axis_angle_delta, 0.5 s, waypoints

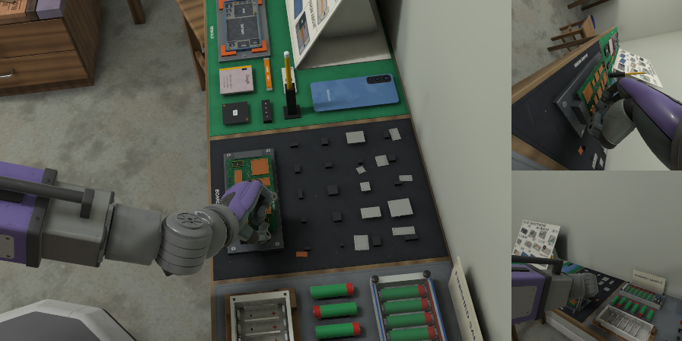R 650 -77 28, 61 -11 -78, 22 97 3, 0, tips 18 38 104, 19 58 104, 7 33 76, -8 30 69, -17 30 61. Base. Camera 553 -608 908, 10 58 -81, 95 -30 -10

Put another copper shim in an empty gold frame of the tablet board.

position: 0.0 0.1 -0.1; rotation: 0.09 0.91 -0.41 0.1; gripper: 0.1; thumb: 0.0 0.2 -0.1; index: 0.0 -0.2 -0.1; middle: 0.0 0.1 0.2; ring: -0.1 0.0 0.0; little: 0.0 0.1 0.2
base: 0.0 0.0 0.0
